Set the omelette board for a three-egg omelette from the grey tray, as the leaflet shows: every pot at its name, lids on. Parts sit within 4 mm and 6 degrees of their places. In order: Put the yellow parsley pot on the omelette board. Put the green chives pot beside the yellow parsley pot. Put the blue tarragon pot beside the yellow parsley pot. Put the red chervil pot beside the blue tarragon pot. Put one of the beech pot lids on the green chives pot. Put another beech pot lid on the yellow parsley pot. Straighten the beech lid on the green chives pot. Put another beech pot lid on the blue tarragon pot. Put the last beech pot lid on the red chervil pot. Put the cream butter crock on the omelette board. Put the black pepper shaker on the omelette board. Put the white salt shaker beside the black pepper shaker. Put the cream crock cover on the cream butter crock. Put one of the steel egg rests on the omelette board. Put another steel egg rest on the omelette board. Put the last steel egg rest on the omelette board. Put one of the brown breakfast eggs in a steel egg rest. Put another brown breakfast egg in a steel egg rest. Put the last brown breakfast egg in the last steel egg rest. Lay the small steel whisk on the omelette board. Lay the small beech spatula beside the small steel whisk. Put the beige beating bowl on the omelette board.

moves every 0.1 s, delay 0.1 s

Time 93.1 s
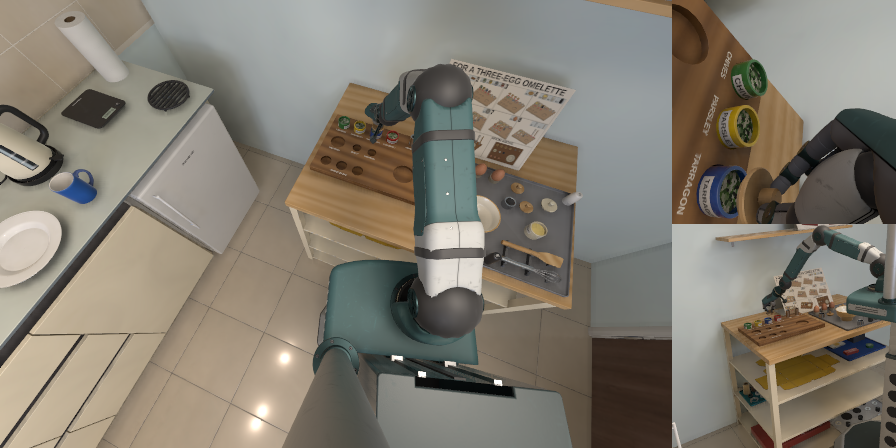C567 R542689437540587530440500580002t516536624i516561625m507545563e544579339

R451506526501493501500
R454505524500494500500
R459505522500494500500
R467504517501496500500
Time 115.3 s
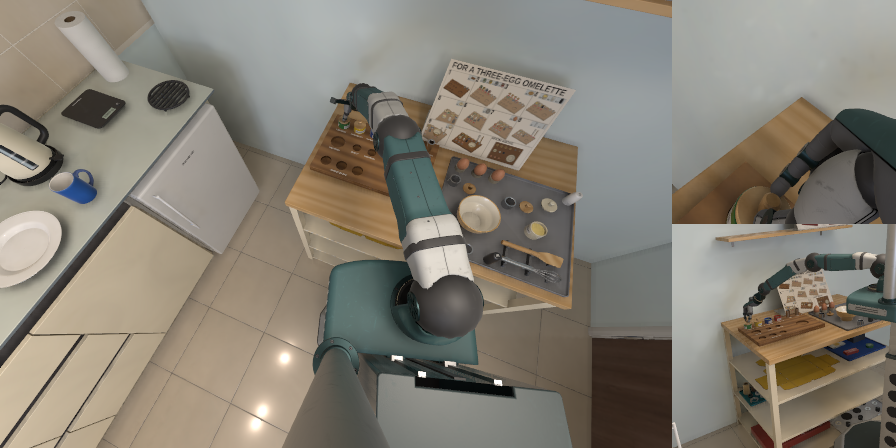C567 R511698455474597504518500598006t515531624i515560626m507543574e536609345

Rt500502499i500497499
Rt501508498i501493497m500500498
Rt501514496i502489495m500500497
Rt501514496i502488496m500500497
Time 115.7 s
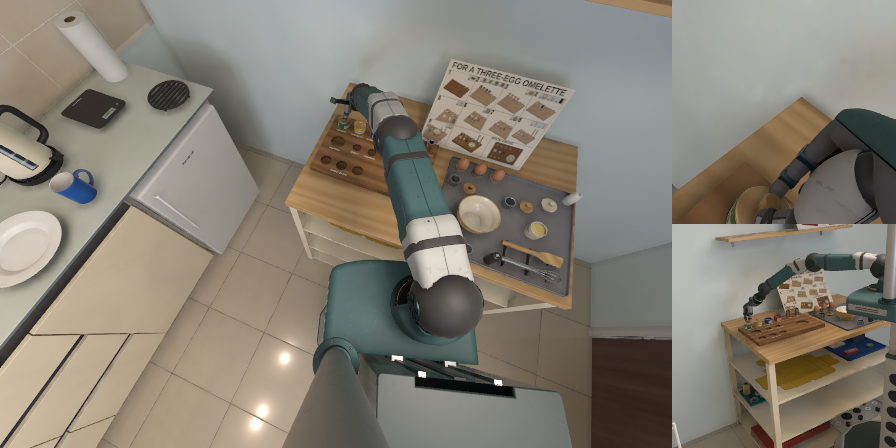C567 R511698455474597504518500598004t515531624i516558625m507543573e536609345

Ri502488496m500500497
Rm500500497
Rm500500497
Rm500500497
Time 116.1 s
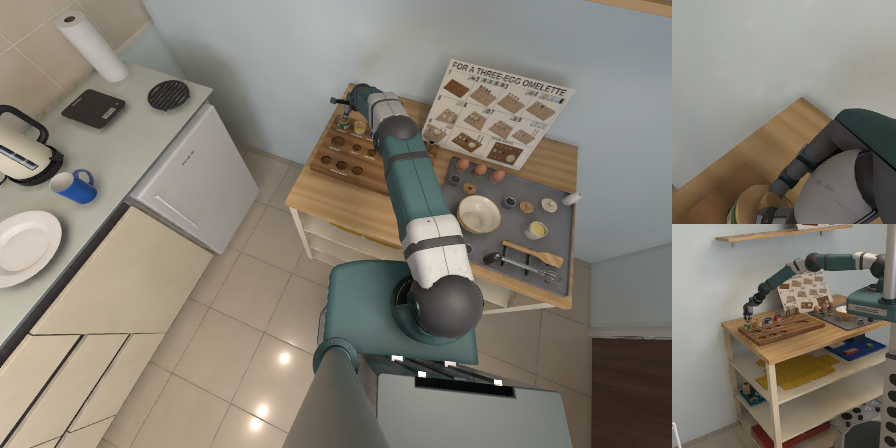C567 R511698455474597504518500598004t515532624i516558625m507544569e536609345

hold
R500497500m500500497
R500492499
R500487500m500500497
R500483503
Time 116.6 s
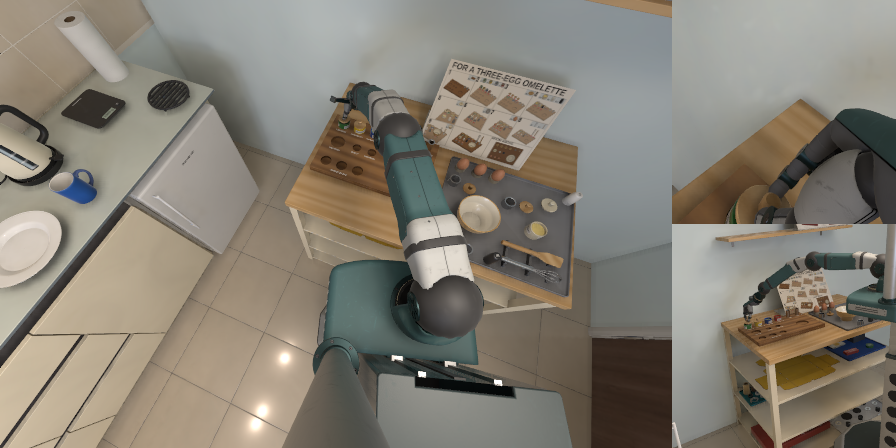C567 R511696455474597504518500598004t515532624i516558625m507544566e536608345

R500488504
R500499505m500501498
R500506503
hold
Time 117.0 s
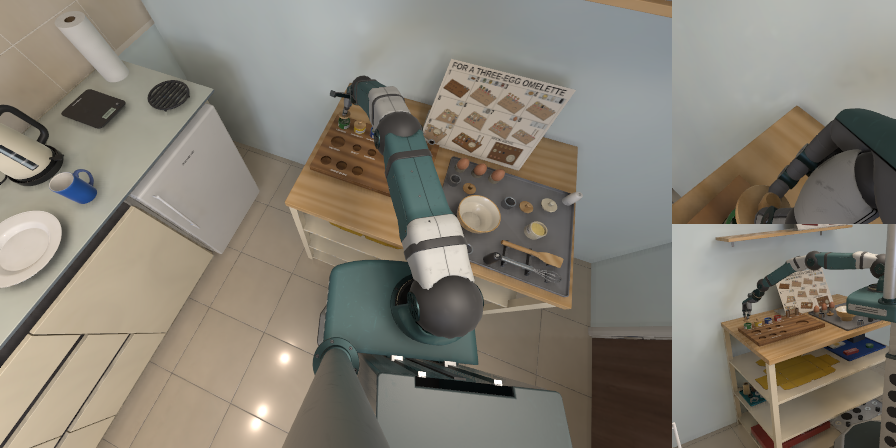C567 R511692456474597504518500598004t515532624i516558625m507544564e536607345

hold
hold
R500501500501500500500
R500502499502500501500
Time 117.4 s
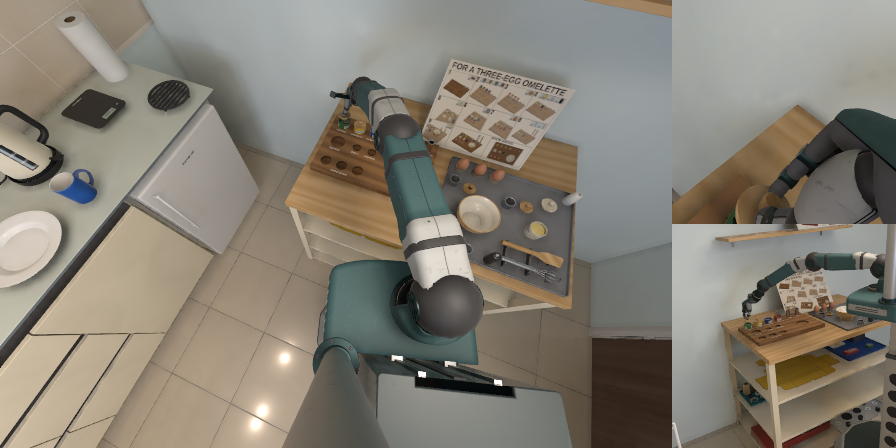C567 R511693457474597504518500598004t515532624i516558625m507545563e536608345

R500502498502501501500
R501502497503501501500
R501503497503501501500
R501502498503501501500
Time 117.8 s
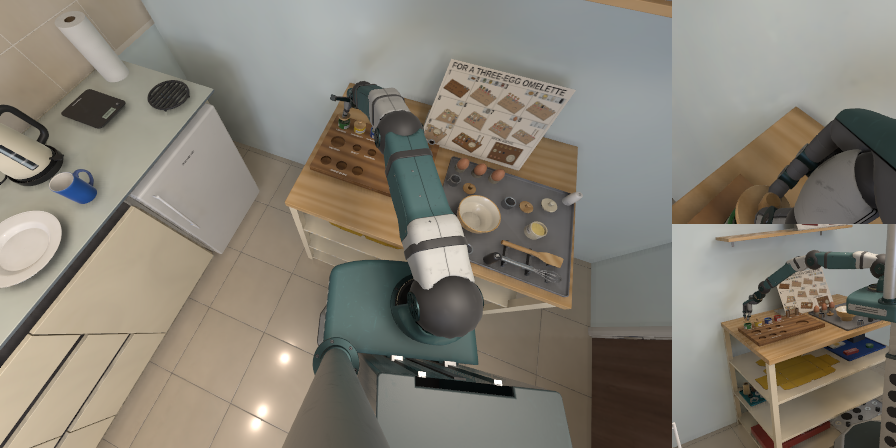C567 R511694456473596508519497598004t515532624i516558625m507545563e536606345

R500502498503501501500
R500503497503500501500
R500504497502500501500
R500505499
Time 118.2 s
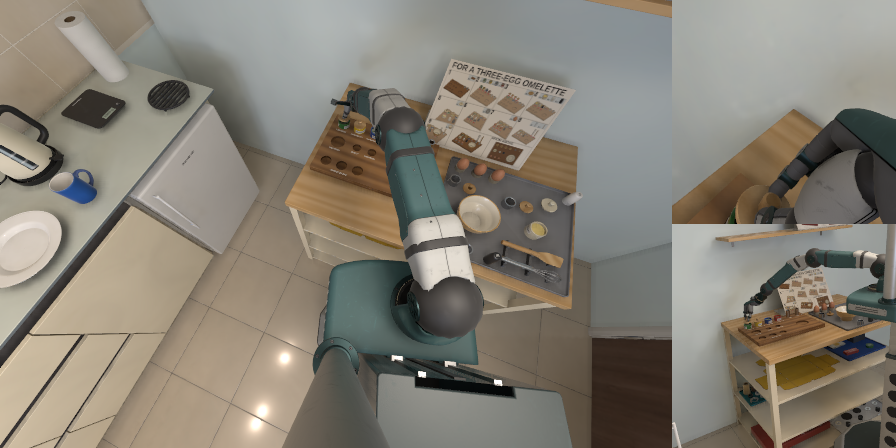C567 R511696455472595513520493598004t515532624i516558625m507545563e536604345

R500505500501500501500
R500506500
R501506499501500500500
R501505499
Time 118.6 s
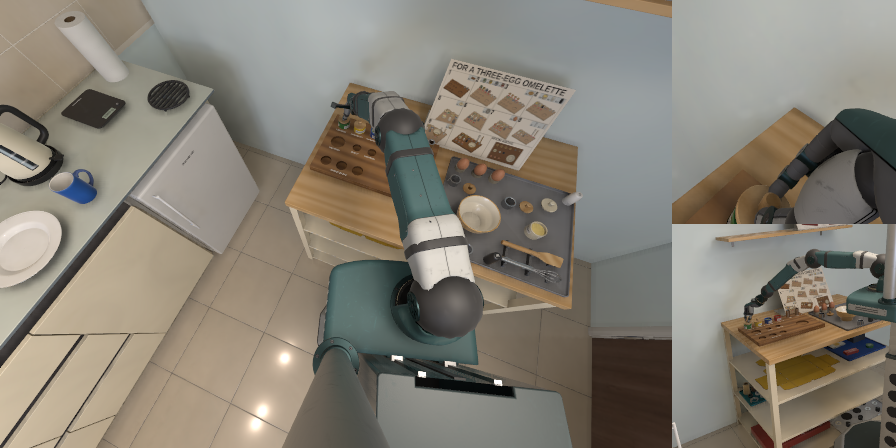C567 R511698455471595514520492598004t515532624i516558625m507545563e536605345

R500503500
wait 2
R500500500t501511497i501491497
Rt501504499i501496499
R500499500t500499500i500501500
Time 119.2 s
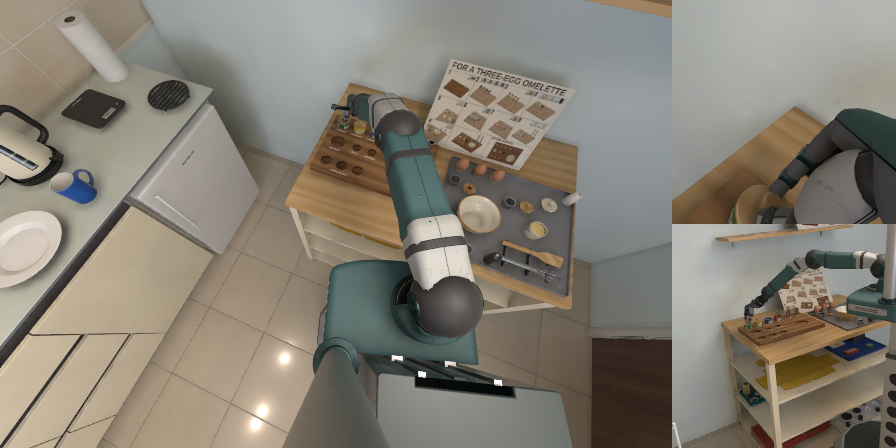C567 R511699455471595514520491598005t515532624i516558625m507545563e536605345

Rt500497500i500503500
R500498500t500495500i499505500
R500497500t500490500i499512500m500500502
R500493500t500494500i499510500m500499507
R502488499i500506500m500499505
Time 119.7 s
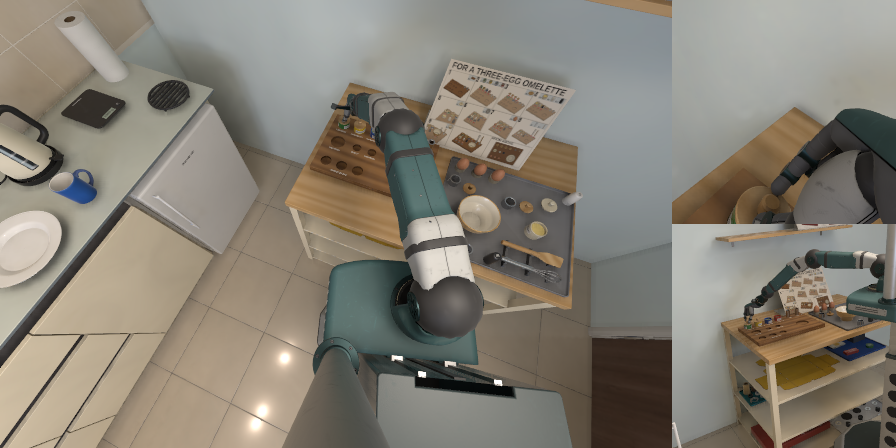C567 R511698455471595515520491598014t515526624i515565626m507545563e536605345

R510481494500501499500m499500506
R520477489m499500506
R533485481499503498500
R544496475498504498500m500500502
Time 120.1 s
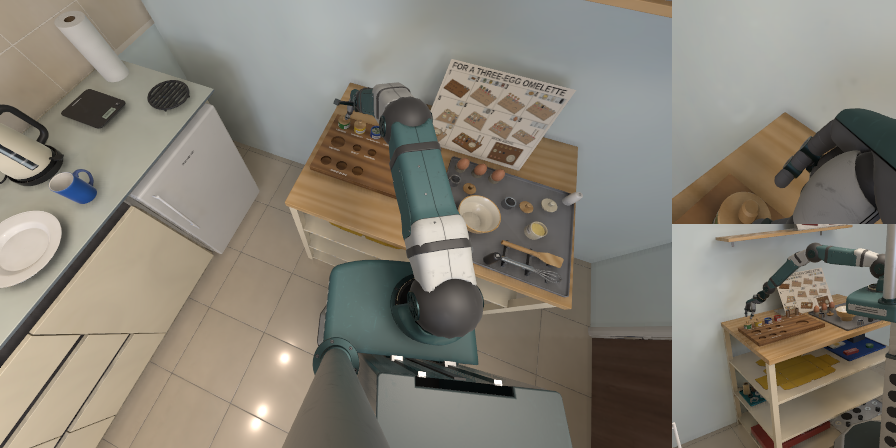C567 R516691453472595515521490597019t515523624i515571626m506544571e538595344

R548501473498504497500m500500501
R548502473499504497500m500500501
R549502472499505497500
R549502472498505498500
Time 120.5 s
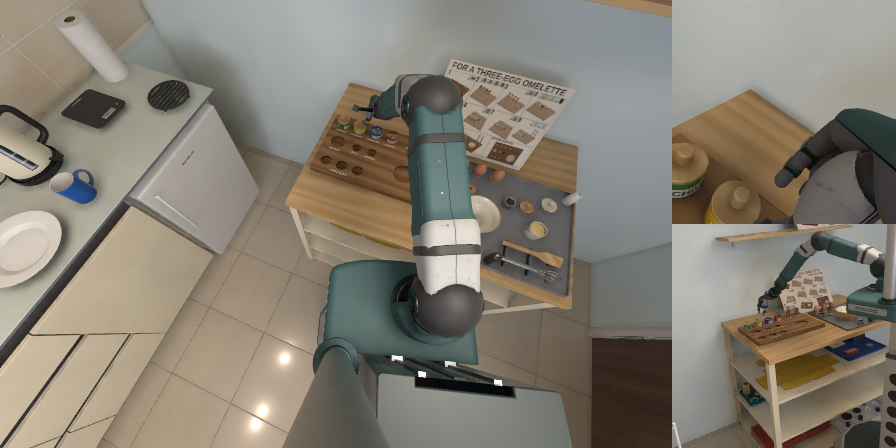C567 R532690443476596515525491596019t515523624i515571626m506543573e546583341

R549502472498505498500
R549502473498506497500
R549502473498506497500
R550502472498506497500
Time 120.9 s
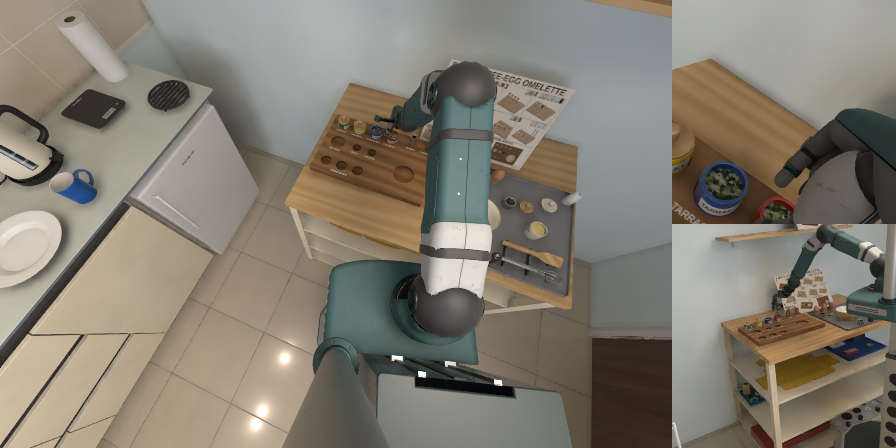C567 R556691430481597515534492594019t515523624i515571626m506543574e555575338

R550502472498506498500
R550502472497507498500
R549502473497507498500
R550502473498507498500
